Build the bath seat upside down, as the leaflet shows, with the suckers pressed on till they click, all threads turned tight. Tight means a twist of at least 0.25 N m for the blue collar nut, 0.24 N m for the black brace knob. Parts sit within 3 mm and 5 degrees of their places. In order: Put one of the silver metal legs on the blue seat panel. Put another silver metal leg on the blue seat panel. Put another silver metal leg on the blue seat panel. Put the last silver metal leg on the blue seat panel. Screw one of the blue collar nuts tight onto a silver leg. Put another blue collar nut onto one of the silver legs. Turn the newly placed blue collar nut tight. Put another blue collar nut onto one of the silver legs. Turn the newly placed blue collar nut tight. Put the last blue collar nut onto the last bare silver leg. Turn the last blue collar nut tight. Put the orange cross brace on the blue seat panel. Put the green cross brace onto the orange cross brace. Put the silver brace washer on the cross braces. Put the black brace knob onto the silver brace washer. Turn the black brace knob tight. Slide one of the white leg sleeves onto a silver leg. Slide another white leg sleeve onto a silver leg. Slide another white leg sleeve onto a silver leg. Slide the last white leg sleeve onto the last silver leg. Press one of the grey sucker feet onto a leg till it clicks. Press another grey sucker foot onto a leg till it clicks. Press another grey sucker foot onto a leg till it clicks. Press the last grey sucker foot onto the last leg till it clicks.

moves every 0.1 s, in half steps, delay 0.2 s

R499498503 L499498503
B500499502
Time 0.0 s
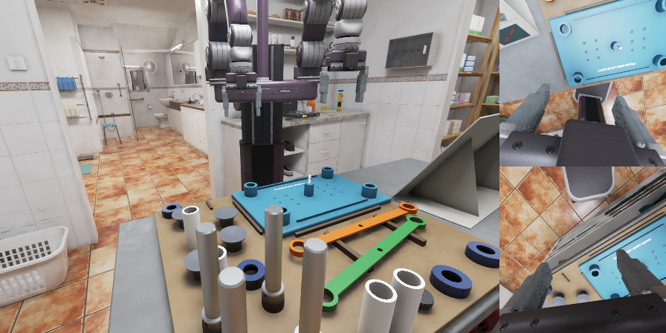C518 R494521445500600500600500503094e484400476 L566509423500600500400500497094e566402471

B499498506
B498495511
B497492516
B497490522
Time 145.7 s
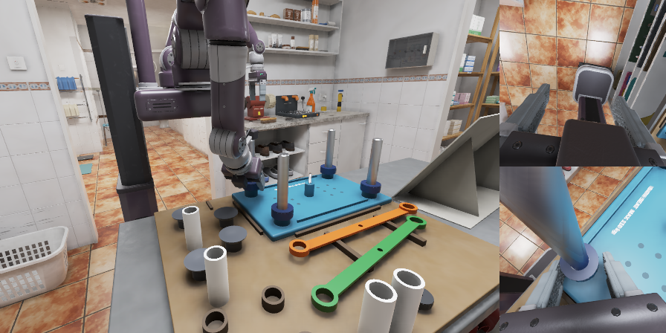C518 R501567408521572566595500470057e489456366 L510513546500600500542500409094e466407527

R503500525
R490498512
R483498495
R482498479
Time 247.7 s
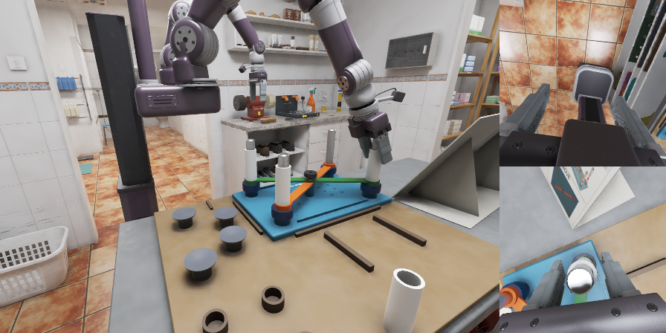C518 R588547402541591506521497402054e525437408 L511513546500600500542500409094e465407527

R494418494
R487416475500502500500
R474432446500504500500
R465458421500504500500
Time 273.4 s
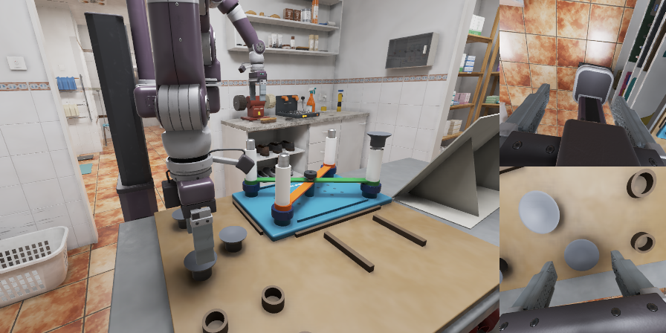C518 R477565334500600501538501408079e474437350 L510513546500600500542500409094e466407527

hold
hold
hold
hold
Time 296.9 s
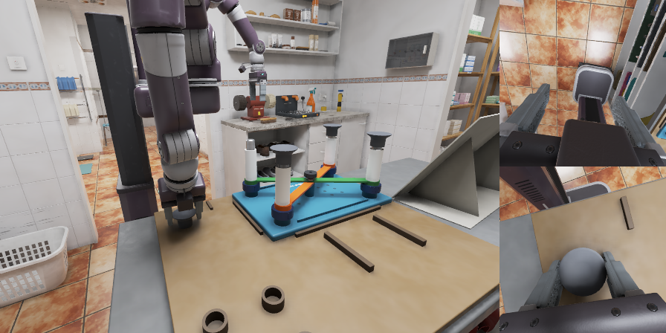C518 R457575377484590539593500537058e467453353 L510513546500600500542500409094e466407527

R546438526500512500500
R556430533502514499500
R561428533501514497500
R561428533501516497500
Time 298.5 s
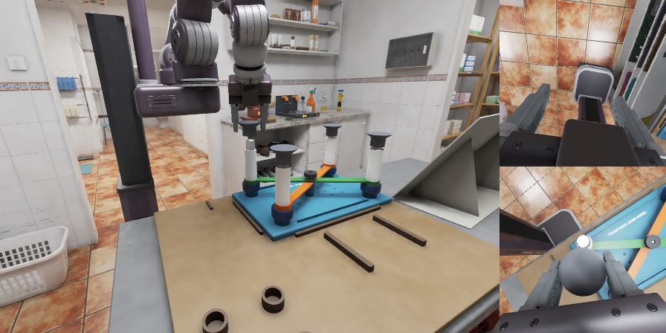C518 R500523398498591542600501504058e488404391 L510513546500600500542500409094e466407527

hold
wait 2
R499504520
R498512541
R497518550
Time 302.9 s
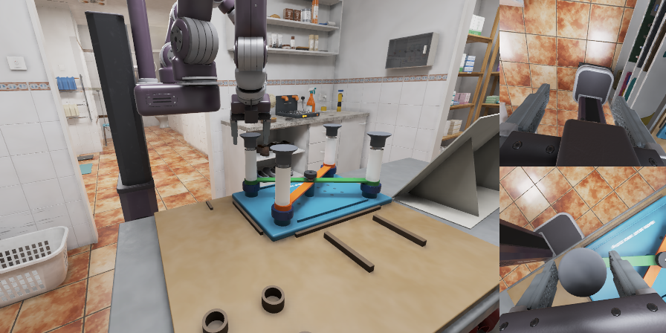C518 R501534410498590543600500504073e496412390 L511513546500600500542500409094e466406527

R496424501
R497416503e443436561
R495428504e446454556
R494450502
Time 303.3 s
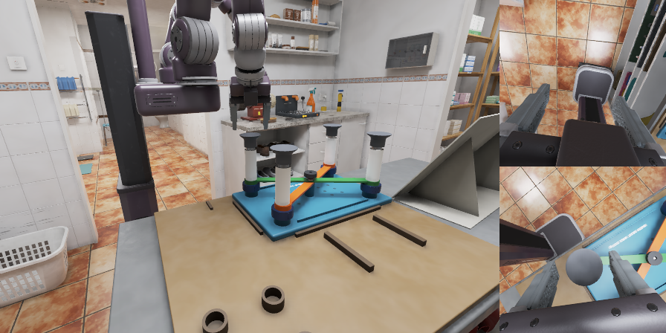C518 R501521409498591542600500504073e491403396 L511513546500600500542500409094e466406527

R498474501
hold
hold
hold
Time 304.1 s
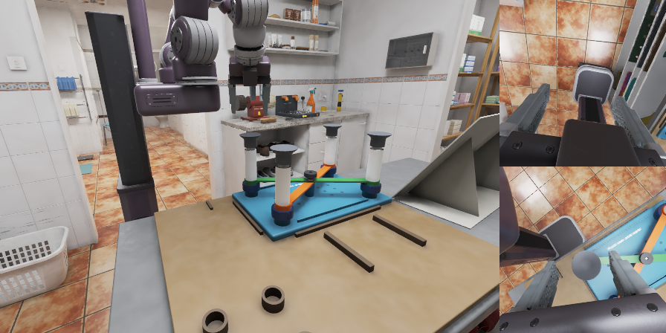C518 R500513409498590543600501504073e482396404 L510513546500600500542500409094e466406527

hold
hold
hold
hold
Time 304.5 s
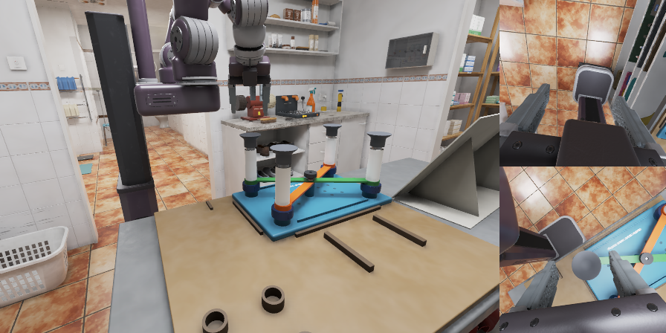C518 R500513409498590543600501504073e482396404 L510513546500600500542500409094e466406527

hold
hold
hold
hold
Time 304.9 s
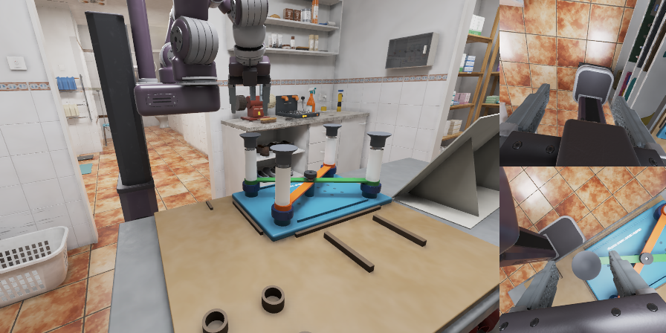C518 R500513409498590543600501504073e482396404 L510513546500600500542500409094e466406527

done
